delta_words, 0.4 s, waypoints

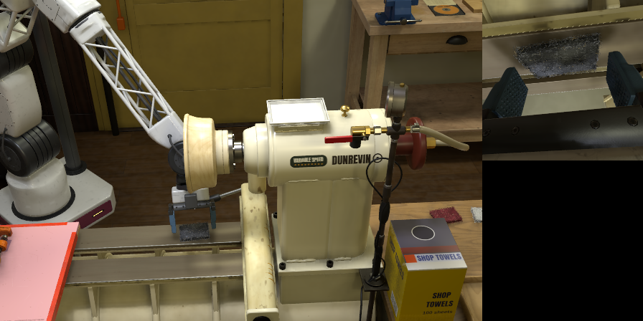R -160 1062 1191, 5 91 -42, 99 0 13, 94. Camera 1992, -2 58 81, 100 3 0

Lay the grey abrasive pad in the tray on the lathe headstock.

R down 13 near 5
